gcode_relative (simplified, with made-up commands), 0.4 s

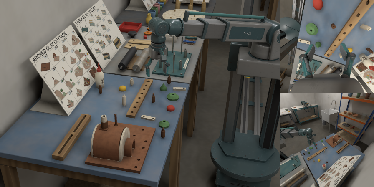R 467 -482 134, -1 -1 -100, 51 -86 0, 76. Base. Camera 1973 -141 942, -83 -23 -51, -27 96 0

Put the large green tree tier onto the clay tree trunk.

G91 G1 X-15.0 Y50.9 Z-57.4 A0.1 B-0.5 C-0.6 S75.6
